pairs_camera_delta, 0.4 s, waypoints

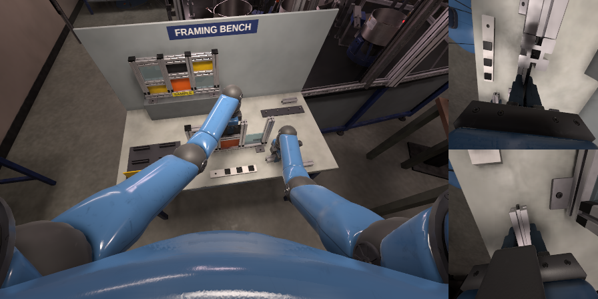R 280 43 1007, 0 50 86, -26 -83 49, 30. L 28 -95 891, -1 51 86, -15 -85 50, 8. Base. Camera 909, 0 -50 -86

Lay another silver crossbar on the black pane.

R: position x=+0 y=+0 z=-1 rotation rx=+0.1 ry=+0.0 rz=+0.0 grip=-11 | L: position x=+0 y=+2 z=+4 rotation rx=-0.1 ry=+0.0 rz=+0.0 grip=+18 | base forward=+0 left=+0 turn_left=+0.0
